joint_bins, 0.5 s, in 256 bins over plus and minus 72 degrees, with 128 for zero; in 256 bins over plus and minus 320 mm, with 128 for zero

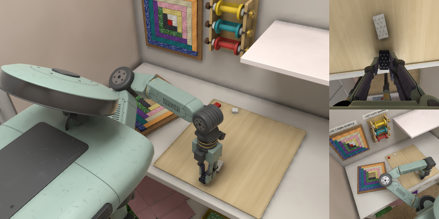R joints -37 110 66 135 59 91 -93, 462 -183 51, 0 0 -100, -17 -99 0, 24. Torso joints 495. Base. Camera -198 -526 939, 62 47 -63, 56 -82 -6

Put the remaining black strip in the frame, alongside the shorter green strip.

102 116 122 125 132 142 158 29 128 128 128 128
